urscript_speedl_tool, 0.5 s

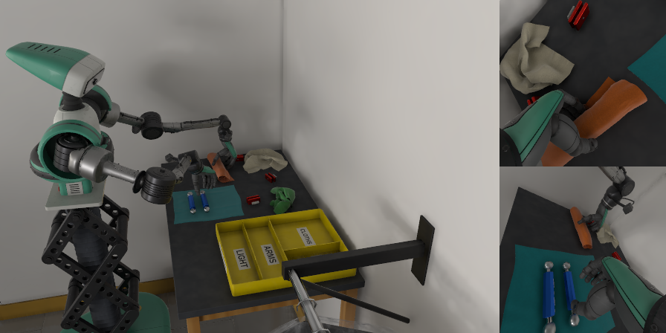R -221 988 1683, -1 100 0, 41 0 91, 45, tips 15 17 124, 21 77 125, 4 77 125, -12 77 121, -27 80 109. L -162 1044 1981, -58 81 -10, -80 -59 -14, 42, tips 17 -8 125, 22 -65 126, 4 -64 126, -12 -64 122, -28 -58 109. Base. Camera 1069, -1 47 88, 100 3 0

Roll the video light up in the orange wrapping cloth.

speedl(in_tool([0.000, 0.000, 0.000, 0.00, 0.00, 0.00]), a=5) # right
rq_move(136) # right
set_thumb([0.000, 0.000, 0.000]) # right
set_index([0.000, 0.000, 0.000]) # right
set_middle([0.000, 0.000, 0.000]) # right
set_ring([0.000, 0.000, 0.000]) # right
set_little([0.000, 0.000, 0.000]) # right
speedl(in_tool([0.000, 0.001, -0.015, 0.00, 0.00, 0.00]), a=5) # left
rq_move(80) # left
set_thumb([-0.002, 0.038, 0.004]) # left
set_index([0.000, -0.069, 0.001]) # left
set_middle([0.000, -0.060, 0.000]) # left
set_ring([-0.001, -0.043, 0.001]) # left
set_little([0.002, -0.058, -0.001]) # left
set_base([0.000, 0.000, 0.000])
